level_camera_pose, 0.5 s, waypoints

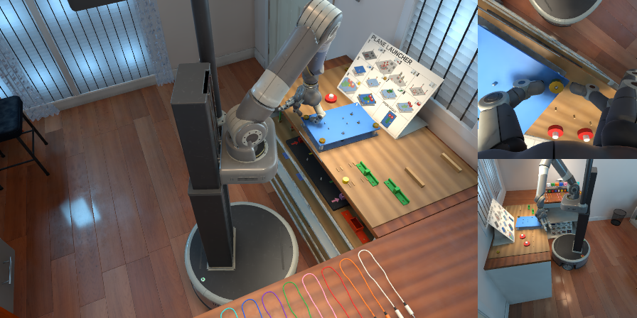R 245 1094 1178, 0 100 -1, -76 0 65, 43, tips 0 -34 157, 30 121 160, 0 32 160, -30 121 160. Base. Camera 1955, -4 76 65, 100 5 0
R561774545500600499424500565043t500500500i500500500m500500500r500500500 B500500500

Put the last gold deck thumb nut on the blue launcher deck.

R561770544500600499424500565042i500503498r500502498
